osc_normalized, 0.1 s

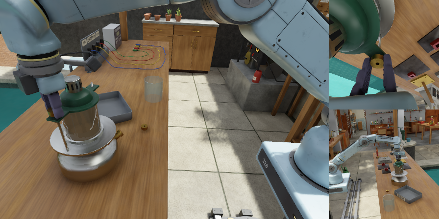R 724 27 235, 0 0 -100, -80 60 0, 23. Base. Camera 504 343 460, -1 -84 -55, -100 -2 5

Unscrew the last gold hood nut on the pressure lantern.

[-0.003, -0.012, 0.000, -0.003, 0.001, 0.312, 0.61, 0.000, 0.000, 0.000]
